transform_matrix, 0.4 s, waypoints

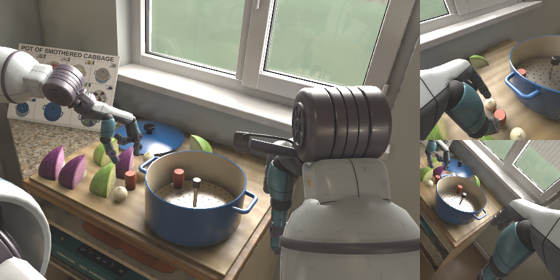R 450 -452 295, 1 0 -100, 92 39 1, 119, tips 21 -14 152, 30 130 154, 6 130 154. L 654 49 125, -10 -34 -94, -96 29 0, 29, tips 21 -24 153, 22 -92 155, 9 -54 93. Base. Camera -23 -551 672, 79 39 -48, 48 -87 9
right matrix: -0.388 0.922 0.006 0.450 0.922 0.388 0.004 -0.452 0.001 0.007 -1.000 0.295; gripper: 0.119; thumb: 0.021 -0.014 0.152; index: 0.030 0.130 0.154; middle: 0.006 0.130 0.154
left matrix: -0.266 -0.958 -0.103 0.654 -0.897 0.285 -0.337 0.049 0.352 0.003 -0.936 0.125; gripper: 0.029; thumb: 0.021 -0.024 0.153; index: 0.022 -0.092 0.155; middle: 0.009 -0.054 0.093
base: 0.000 0.000 0.000

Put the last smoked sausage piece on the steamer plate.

right matrix: -0.388 0.922 0.005 0.450 0.922 0.388 0.003 -0.453 0.000 0.006 -1.000 0.295; middle: 0.006 0.130 0.155
left matrix: -0.253 -0.964 -0.087 0.650 -0.907 0.267 -0.324 0.034 0.336 -0.004 -0.942 0.063
